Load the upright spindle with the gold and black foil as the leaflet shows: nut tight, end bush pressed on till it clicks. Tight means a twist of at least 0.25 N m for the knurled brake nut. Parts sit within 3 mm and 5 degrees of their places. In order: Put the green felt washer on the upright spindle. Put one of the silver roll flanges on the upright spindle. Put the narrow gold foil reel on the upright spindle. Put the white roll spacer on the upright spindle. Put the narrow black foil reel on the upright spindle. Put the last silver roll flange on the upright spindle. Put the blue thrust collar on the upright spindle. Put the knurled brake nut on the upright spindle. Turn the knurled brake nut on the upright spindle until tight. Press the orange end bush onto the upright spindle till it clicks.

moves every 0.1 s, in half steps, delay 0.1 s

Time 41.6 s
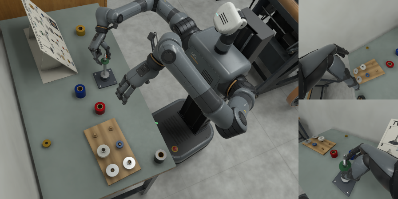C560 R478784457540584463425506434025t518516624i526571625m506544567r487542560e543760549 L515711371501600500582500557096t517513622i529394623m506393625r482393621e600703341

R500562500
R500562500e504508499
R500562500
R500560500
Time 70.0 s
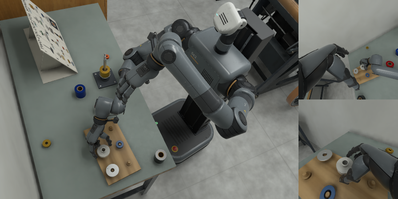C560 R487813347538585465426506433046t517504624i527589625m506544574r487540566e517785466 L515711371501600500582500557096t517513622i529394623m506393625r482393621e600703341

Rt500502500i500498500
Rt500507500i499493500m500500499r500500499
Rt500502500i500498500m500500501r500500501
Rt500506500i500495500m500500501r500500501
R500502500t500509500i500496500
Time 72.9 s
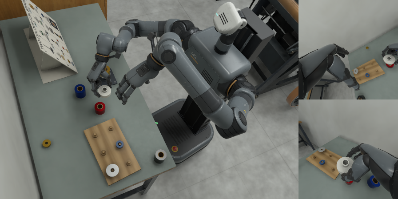C560 R482771408538585464425505434034t516512624i527580625m506545564r487542557e515776513 L515711371501600500582500557096t517513622i529394623m506393625r482393621e600703341

R490448596502498499500t504514499r500501500
R490448596
R492450594
R492450597500498500500
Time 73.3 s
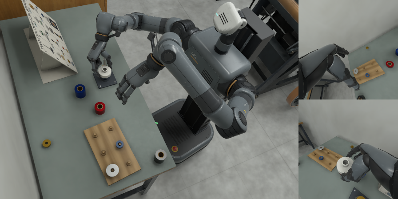C560 R481761428538585464425505434034t517511624i527580625m506545564r486543557e520773523 L515711371501600500582500557096t517513622i529394623m506393625r482393621e600703341

R492460597
R490488596
R491516584
R494528559
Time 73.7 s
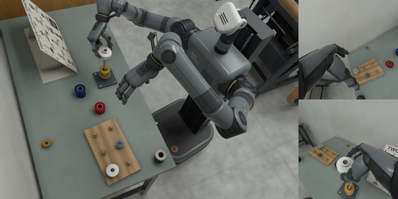C560 R479753448538585464426504433034t517511624i527580625m506545564r486543557e525773530 L515711371501600500582500557096t517513622i529394623m506393625r482393621e600703341

R497528534
R499516514
hold
hold
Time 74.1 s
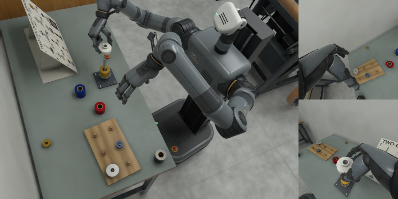C560 R478759457538585464426505433034t517511624i527580625m506545564r486543557e530778532 L515711371501600500582500557096t517513622i529394623m506393625r482393621e600703341

hold
R500514500
R499530498
R499538498
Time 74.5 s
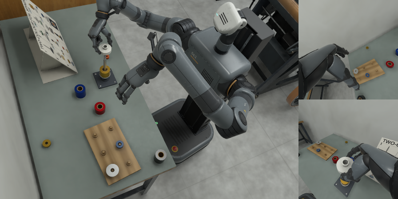C560 R478761457538585464426505433034t517511624i527580625m506545564r486543557e530778532 L515711371501600500582500557096t517513622i529394623m506393625r482393621e600703341

R500540500t501514499
R500542500
R500544500
R500548500
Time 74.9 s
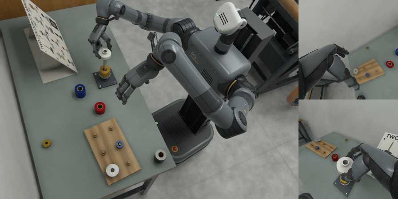C560 R478770457538585464426505433034t516511624i527580625m506545564r486543557e534782532 L515711371501600500582500557096t517513622i529394623m506393625r482393621e600703341

R500552500
R500564500
R500576500
R500574500
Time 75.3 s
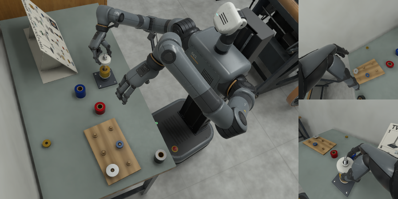C560 R478783457539585464426505433034t516511624i527580625m506545564r486543557e540787533 L515711371501600500582500557096t517513622i529394623m506393625r482393621e600703341

R500564500
R500544500
R500530500t502510499i499490499
R500522500t501503500i500497500
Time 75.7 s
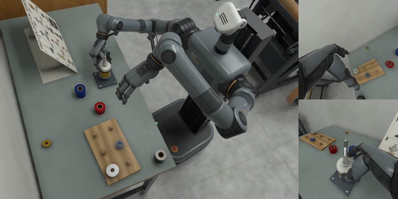C560 R478795457539585464426505433034t516511624i527580625m506545564r486543557e546792533 L515711371501600500582500557096t517513622i529394623m506393625r482393621e600703341

R500520500t500499500i500501500
Rt500499500i500501500
R500502500t500498500i500502500
R500500500t500498500i500502500
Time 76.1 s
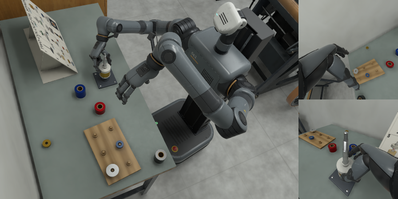C560 R478798457538585464426505433038t516509624i527582625m506545564r486543557e547793533 L515711371501600500582500557096t517513622i529394623m506393625r482393621e600703341

Rt500495500i500506500m500500502r500499501
Rt500490500i501510500m500499505r500499505
Rt501492500m500500506r500497507
Rm500500506r500498507
R502494499m500500506r500499505
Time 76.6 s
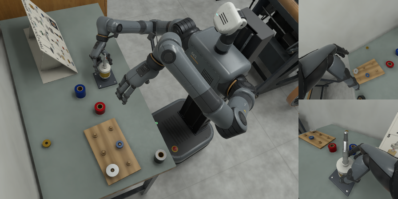C560 R478798457538585465426505433050t516501624i528591625m506544568r487541561e547793533 L515711371501600500582500557096t517513622i529394623m506393625r482393621e600703341

R502478499
R500454500m500500503
R503424497r500500501
R506404492
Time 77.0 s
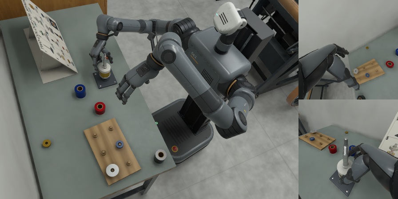C560 R478793457538585464426505433052t517500624i528592625m506544574r487540566e546791533 L515711371501600500582500557096t517513622i529394623m506393625r482393621e600703341

R513394484
R521396475
R530406460
R543422445t500501500i500498500
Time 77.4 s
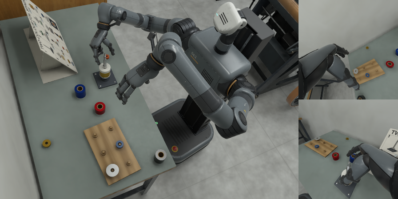C560 R481772454538585464426505433052t517500624i528592625m506544575r487540567e536784532 L515711371501600500582500557096t517513622i529394623m506393625r482393621e600703341

R554448430t500506501i500494501m500500499r500500499
R561472419t500501500i500499500m500499500r500500501
R564496414r500500501
R566514413499502498500m500500501
